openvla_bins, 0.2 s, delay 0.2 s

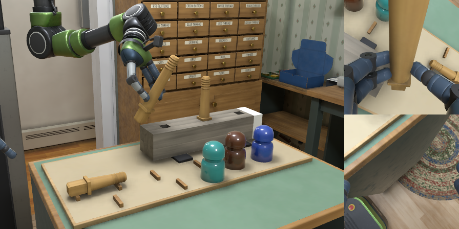R -377 105 775, 55 82 13, -13 24 -96, 126, tips 0 -75 146, 12 74 147, -12 74 147. L -54 -46 918, 33 92 -20, -57 3 -82, 20, tips 0 18 144, 12 -19 147, -12 -19 146. Base. Camera 433, 2 -95 -32

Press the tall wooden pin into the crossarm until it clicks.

128 128 128 128 128 128 255 128 128 128 128 128 128 128 128 128 134 127 137 120 151 111 11 128 128 128 128 128 128 128 128 128 128 128 128
